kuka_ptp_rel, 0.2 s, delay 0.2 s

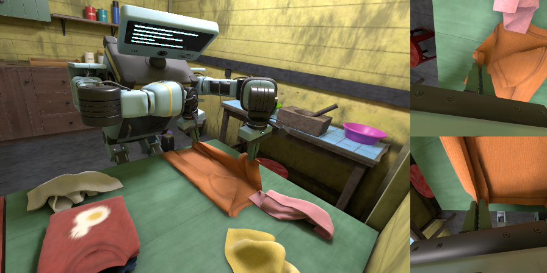R joints 131 13 -91 120 89 -68 108, 357 79 836, 0 36 -93, -1 -93 -36, 4. L joints 133 12 -90 63 91 -103 48, 626 106 880, -1 16 -99, -4 -99 -16, 4. Torso joints 273. Base. Camera 945 -435 1203, -66 63 -41, 65 75 12

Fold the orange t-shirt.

R: PTP_REL {A1 -1.67, A2 2.91, A3 0.02, A4 2.10, A5 -1.84, A6 2.36, A7 -0.57}
R: GRIP(3.7)
L: PTP_REL {A1 0.71, A2 -3.29, A3 -1.90, A4 -2.94, A5 1.05, A6 0.29, A7 -3.29}
L: GRIP(2.9)
SET_torso({t1 1.1})
